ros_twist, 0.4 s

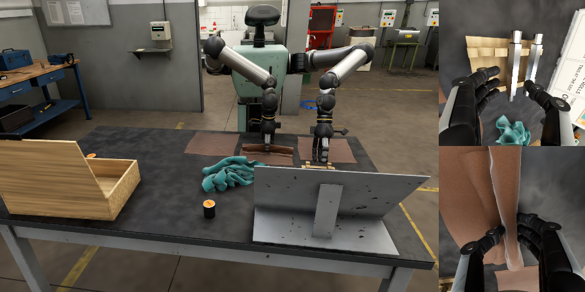R 459 32 32, -6 1 -100, -99 13 6, 20, tips 0 -21 146, 23 16 147, 0 16 147, -23 16 147. L 665 234 79, 44 -5 -89, 89 -9 45, 42, tips 0 31 145, 23 -29 147, 0 -29 147, -23 -29 146. Base. Camera 1679 -106 666, -88 -7 -46, -6 100 -3

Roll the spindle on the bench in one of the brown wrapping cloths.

right_twist: {linear: {x: 0.010, y: -0.002, z: -0.003}, angular: {x: 0.09, y: 0.66, z: 0.02}}
right_gripper: {position: 0.005}
right_thumb: {thumb_x: 0.000, thumb_y: 0.000, thumb_z: 0.000}
right_index: {index_x: 0.000, index_y: -0.008, index_z: 0.002}
right_middle: {middle_x: 0.000, middle_y: -0.014, middle_z: 0.001}
right_ring: {ring_x: 0.000, ring_y: -0.014, ring_z: 0.002}
left_twist: {linear: {x: 0.000, y: 0.000, z: 0.000}, angular: {x: 0.00, y: 0.00, z: 0.00}}
left_gripper: {position: 0.042}
left_thumb: {thumb_x: 0.000, thumb_y: 0.000, thumb_z: 0.000}
left_index: {index_x: 0.000, index_y: 0.000, index_z: 0.000}
left_middle: {middle_x: 0.000, middle_y: 0.000, middle_z: 0.000}
left_ring: {ring_x: 0.000, ring_y: 0.000, ring_z: 0.000}
cmd_vel: {linear: {x: 0.000, y: 0.000}, angular: {z: 0.000}}
